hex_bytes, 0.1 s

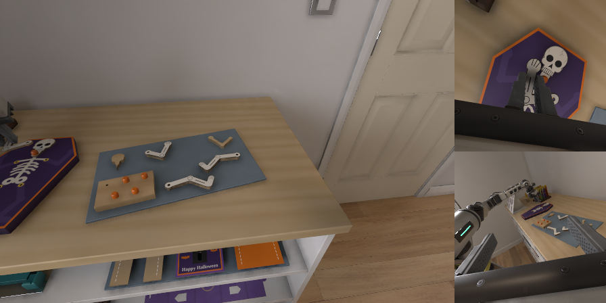R 301 89 201, -97 7 24, 25 11 96, 110. L -544 316 439, -16 93 33, 89 -1 45, 14. Camera 402, 0 63 78, 100 0 0

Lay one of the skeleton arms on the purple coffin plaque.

8008008008008008000008047428727FA803824FEF
